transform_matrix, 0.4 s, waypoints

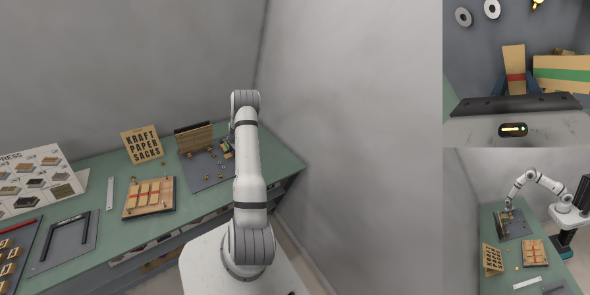R 592 -245 883, -1 0 -100, 100 5 -1, 40. Base. Camera -3 116 1644, 64 -29 -71, -42 -91 0
matrix: -0.053 0.999 -0.008 0.592 0.999 0.053 0.000 -0.245 0.001 -0.008 -1.000 0.883; gripper: 0.040
base: 0.000 0.000 0.000

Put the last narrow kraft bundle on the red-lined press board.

matrix: -0.049 0.999 -0.003 0.592 0.999 0.049 -0.001 -0.245 -0.001 -0.003 -1.000 0.891; gripper: 0.033
